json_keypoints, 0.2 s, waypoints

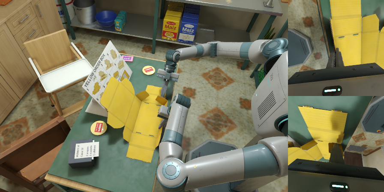R 572 -132 58, 6 63 -77, -100 4 -5, 0. L 537 67 49, 27 1 -96, 96 1 27, 3. Base. Camera 524 606 1004, 13 -60 -79, -97 -24 2
{"right": {"points": [564.6, -208.0, 151.0, 582.3, -132.6, 58.8, 562.3, -131.8, 57.8]}, "left": {"points": [505.4, 65.5, 164.5, 548.2, 66.8, 51.8, 526.4, 66.6, 45.8]}, "base": [0.0, 0.0, 0.000]}

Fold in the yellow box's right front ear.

{"right": {"points": [569.3, -150.1, 158.9, 587.9, -82.1, 61.2, 567.7, -81.4, 60.0]}, "left": {"points": [503.4, 66.2, 161.5, 545.7, 66.6, 48.7, 526.4, 66.6, 43.3]}, "base": [0.3, 0.6, 0.000]}
